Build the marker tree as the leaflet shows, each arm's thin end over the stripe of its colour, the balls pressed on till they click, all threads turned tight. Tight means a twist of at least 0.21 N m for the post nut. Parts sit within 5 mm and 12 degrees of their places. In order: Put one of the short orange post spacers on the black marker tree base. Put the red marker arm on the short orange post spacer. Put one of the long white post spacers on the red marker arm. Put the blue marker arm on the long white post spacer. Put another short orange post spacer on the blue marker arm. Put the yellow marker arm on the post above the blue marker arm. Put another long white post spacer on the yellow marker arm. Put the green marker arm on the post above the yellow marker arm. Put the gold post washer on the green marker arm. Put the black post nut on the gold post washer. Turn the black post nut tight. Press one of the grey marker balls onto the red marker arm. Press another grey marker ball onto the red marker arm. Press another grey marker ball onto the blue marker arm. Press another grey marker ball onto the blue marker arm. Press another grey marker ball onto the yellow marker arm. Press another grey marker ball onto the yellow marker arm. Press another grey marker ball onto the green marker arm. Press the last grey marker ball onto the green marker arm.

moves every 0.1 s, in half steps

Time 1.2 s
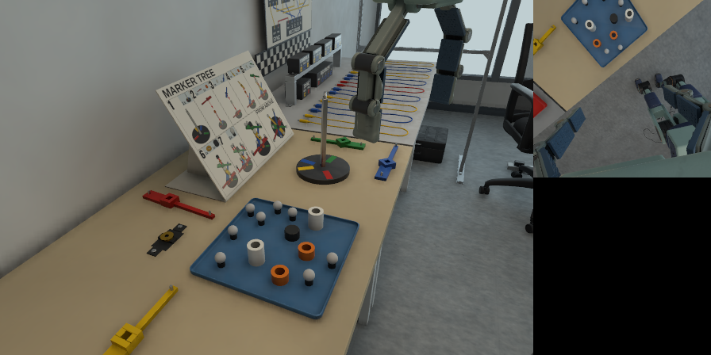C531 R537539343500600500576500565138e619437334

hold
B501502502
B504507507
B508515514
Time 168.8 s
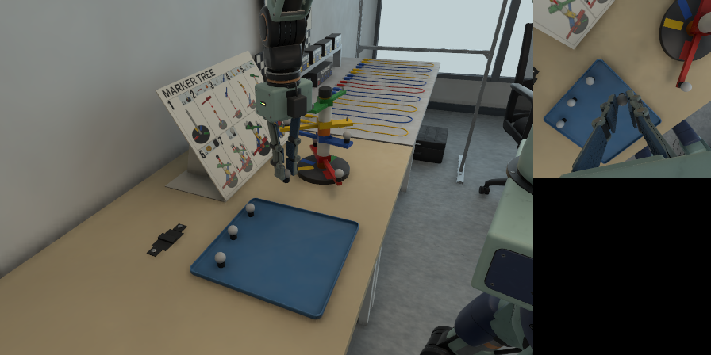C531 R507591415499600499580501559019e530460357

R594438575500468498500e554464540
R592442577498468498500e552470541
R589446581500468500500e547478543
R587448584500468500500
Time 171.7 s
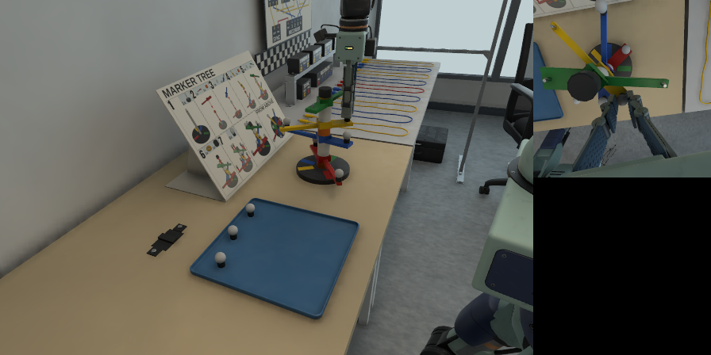C531 R545579461499600500534501594019e548461388

R500502500
hold
hold
hold
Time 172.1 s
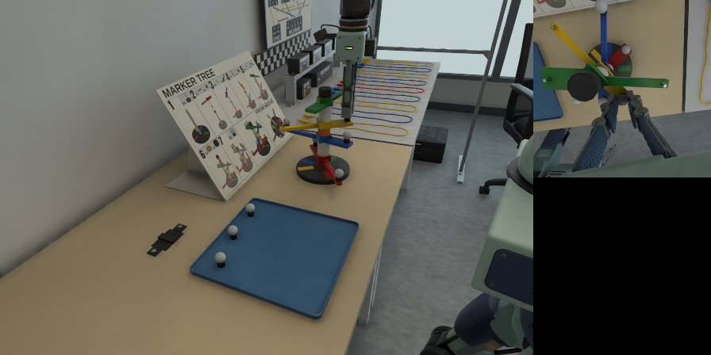C531 R545579461499600500534501594019e548461388

hold
hold
R500500500
R500498500
hold
hold
R500498500500502500512
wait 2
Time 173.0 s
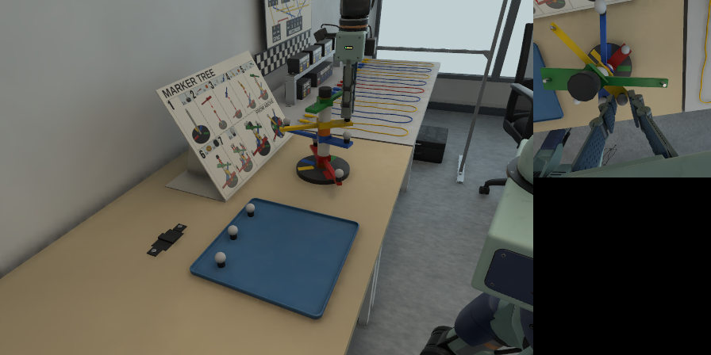C531 R545579461499600500535501594030e548461388

hold
R500494500
R500482500
R500468498
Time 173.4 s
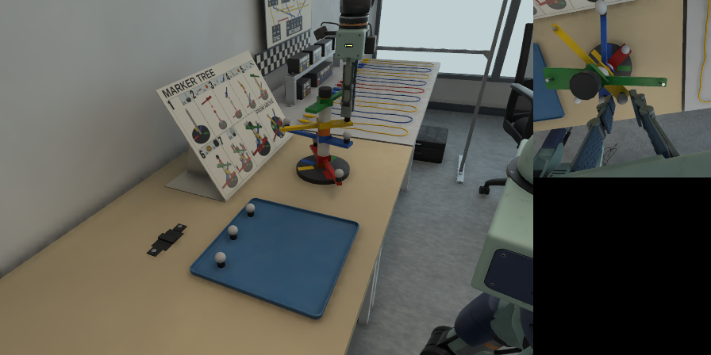C531 R545577461499600499535501594031e549460387

R499458492
R494460477
R488474455
R477494433500502498500
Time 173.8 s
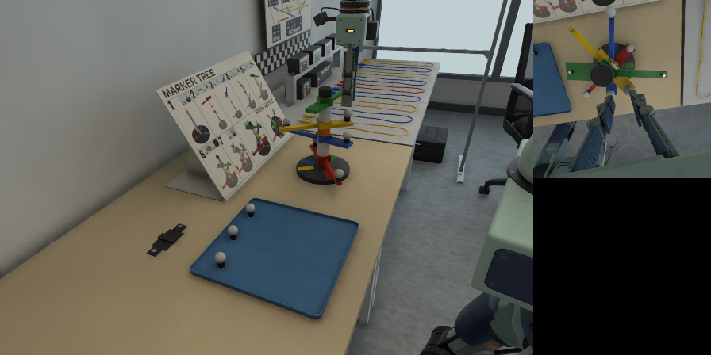C531 R544569456499600500535501594031e551454381

R463510412
R443522405e486482443
R428530410498502500500e474494449
R418536421
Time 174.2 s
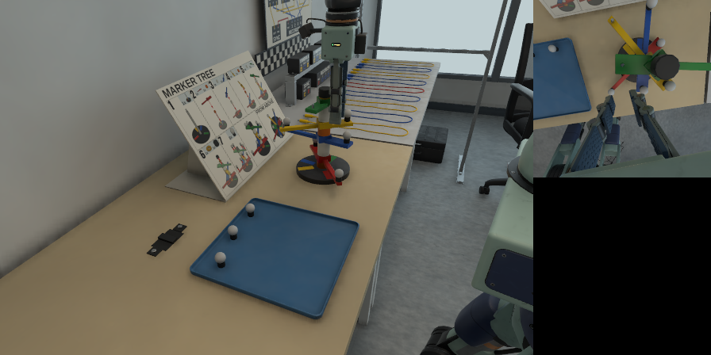C531 R533573436500600500536500593031e548450368

R409540427
R405540437
R398544444500498500500
R397546452
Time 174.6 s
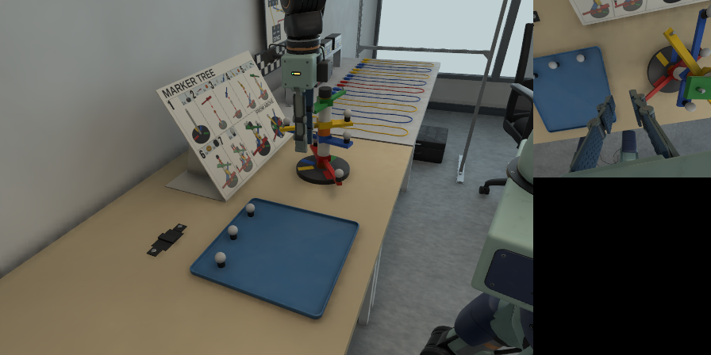C531 R512582422501600500536500593031e539454362

R394550455500498502500e438544481
R399552460
R410554466500498502500
R429554475
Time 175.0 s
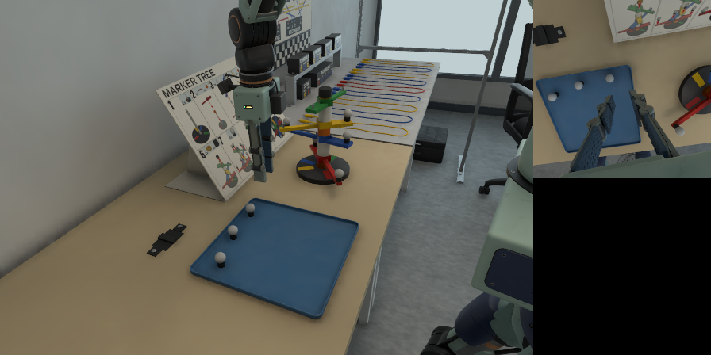C531 R490594412501600499535500594031e526465359

R454552486
R475546492
R492530499
R500516502
